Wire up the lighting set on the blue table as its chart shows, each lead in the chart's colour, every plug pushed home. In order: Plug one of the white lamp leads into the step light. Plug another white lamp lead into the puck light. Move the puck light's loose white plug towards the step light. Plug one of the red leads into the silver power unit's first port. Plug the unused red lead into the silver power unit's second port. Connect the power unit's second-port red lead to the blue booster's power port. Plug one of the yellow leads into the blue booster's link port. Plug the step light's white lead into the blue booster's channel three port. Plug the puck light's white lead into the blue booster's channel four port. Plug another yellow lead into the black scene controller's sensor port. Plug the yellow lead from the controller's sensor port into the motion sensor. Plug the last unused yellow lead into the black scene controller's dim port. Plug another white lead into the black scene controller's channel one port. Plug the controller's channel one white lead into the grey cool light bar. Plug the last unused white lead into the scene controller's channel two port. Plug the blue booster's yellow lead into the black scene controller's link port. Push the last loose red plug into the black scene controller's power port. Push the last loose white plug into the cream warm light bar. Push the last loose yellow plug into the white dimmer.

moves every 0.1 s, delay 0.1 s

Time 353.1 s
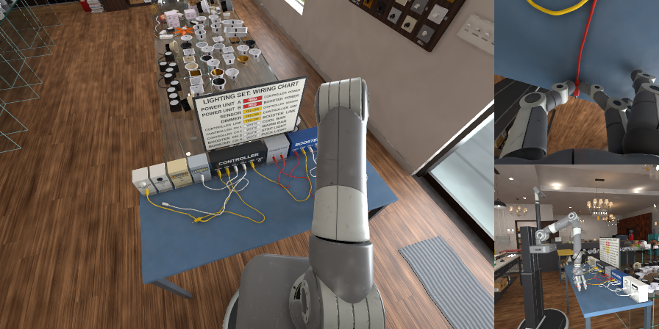C554 R594734355499600495583503555005t500485675i530600674m500513677r470600674e551576347 E505554

R495469501500496499500
R489471503501490498500i500497501r500497501
R483478505502483497500
R477487507503477497500
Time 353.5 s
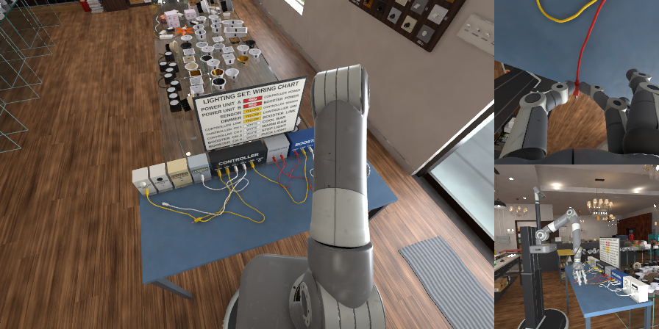C554 R590722357503600497576500565005t500485675i530595676m500513677r470597676e545564341 E505554

R472494508504473497500
R471497509505472496500
R470498509505471497500
R470498508505471498500
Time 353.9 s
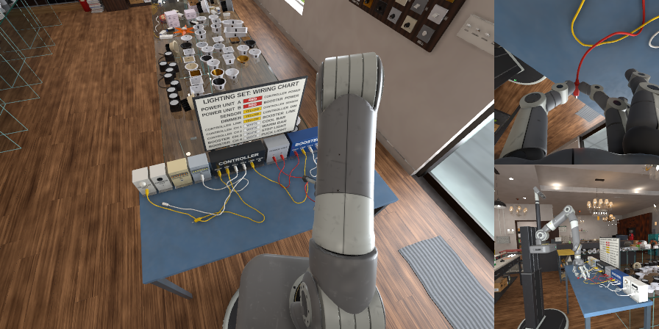C554 R578719361508600506543491590005t500485675i530594676m500513677r470595676e549556335 E505554

R471498508506471499500
R473498510507471500500
R473498513507471500500
R473498515507471501500
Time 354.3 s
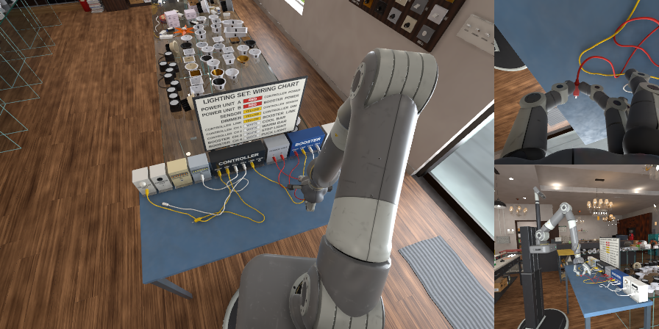C554 R565718365505598518498482598005t500485675i530594676m500513677r470595676e565554330 E505554

R474499516506471503500
R476500516506471504500
R476501516506471504500
R476501517506472504500
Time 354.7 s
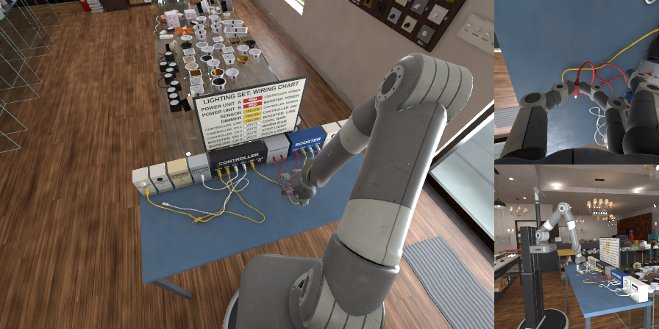C554 R553718373491596527456472585005t500485675i530594676m500513677r470595676e575558329 E505554

R476501517505472505500
R477501518505471506500
R478502519504471506500
R480503521503471506500
